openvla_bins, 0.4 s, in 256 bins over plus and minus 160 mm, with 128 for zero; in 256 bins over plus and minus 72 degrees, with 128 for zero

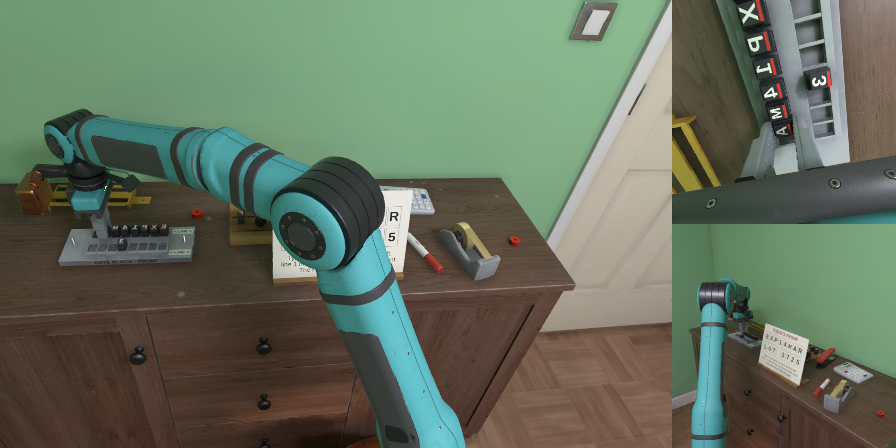R -494 11 1014, -9 76 64, 14 65 -75, 21. Camera 745, 9 -76 -64

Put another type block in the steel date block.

128 128 128 128 128 128 71
